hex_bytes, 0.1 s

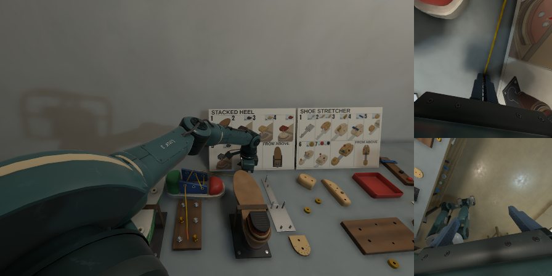R 455 187 -185, 0 100 0, 73 0 -68, 110. L 175 575 533, 1 100 0, 10 0 99, 4. Base. Head 43 34. Camera 587, 0 56 83, 100 0 0

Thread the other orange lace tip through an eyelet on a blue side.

800800800800800800000800800800800800800FF2800800800800800
